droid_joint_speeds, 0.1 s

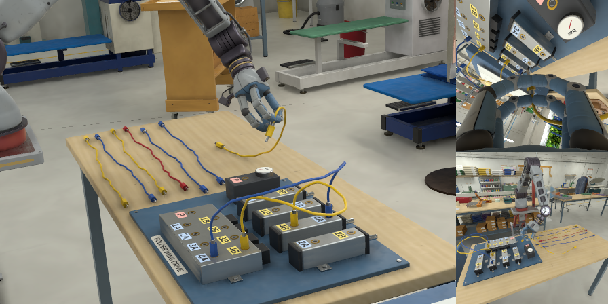R joints -4 51 96 -63 52 10, 789 -132 183, 8 -69 -72, 75 51 -41, 0, tips 18 -4 131, 18 5 131, -18 7 131, -18 -7 131. Torso joints 567. Base. Camera 151 -1615 661, 32 89 -31, 93 -36 -7

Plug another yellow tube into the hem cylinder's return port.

[0.18, 0.14, 0.00, -0.30, -0.23, 1.29, 1.00, 0.000, 0.000, 0.000, 0.000, 0.000, 0.000, 0.000, 0.000, 0.000, 0.000, 0.000, 0.000, 0.000, 0.000, 0.000, 0.00]
